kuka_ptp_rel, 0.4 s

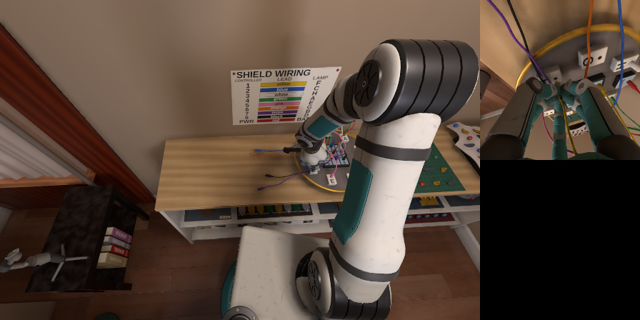R joints -7 29 126 -58 26 116, 526 -36 108, 21 -34 -91, 51 -76 41, 5, tips 0 -11 143, 9 -3 143, 6 7 142, -7 8 143, -10 -5 143. Torso joints 732. Base. Camera 11 198 864, 53 9 -85, 16 -99 0

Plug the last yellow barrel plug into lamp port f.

PTP_REL {A1 0.18, A2 2.19, A3 -0.51, A4 -3.15, A5 -0.95, A6 3.18}
GRIP(0.0)
SET_thumb({thumb_x 0.0, thumb_y 1.5, thumb_z -0.9})
SET_index({index_x -2.3, index_y 0.7, index_z -1.7})
SET_middle({middle_x -1.2, middle_y -1.8, middle_z -1.7})
SET_ring({ring_x 1.0, ring_y -1.6, ring_z -1.6})
SET_little({little_x 1.8, little_y 0.8, little_z -1.7})
